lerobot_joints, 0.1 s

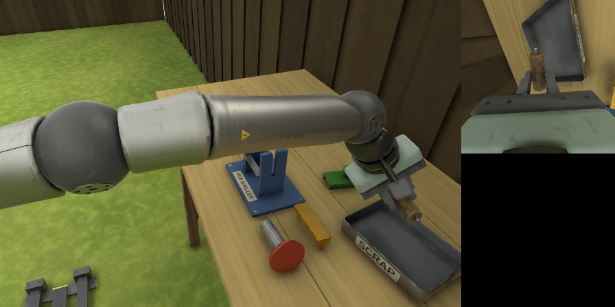R joints 18 72 40 37 -51 46 -69, 886 -101 115, 56 -10 -82, -81 14 -57, 27. Torso joints 518. Base. Camera 453 -414 544, 26 76 -60, 95 -33 -1
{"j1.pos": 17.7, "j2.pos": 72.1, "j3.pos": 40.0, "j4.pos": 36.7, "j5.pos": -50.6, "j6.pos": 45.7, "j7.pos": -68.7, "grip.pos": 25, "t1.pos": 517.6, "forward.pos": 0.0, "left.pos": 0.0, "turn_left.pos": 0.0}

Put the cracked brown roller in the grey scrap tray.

{"j1.pos": 17.7, "j2.pos": 72.3, "j3.pos": 39.9, "j4.pos": 36.9, "j5.pos": -50.7, "j6.pos": 45.3, "j7.pos": -68.6, "grip.pos": 0, "t1.pos": 517.5, "forward.pos": 0.0, "left.pos": -0.1, "turn_left.pos": 0.0}
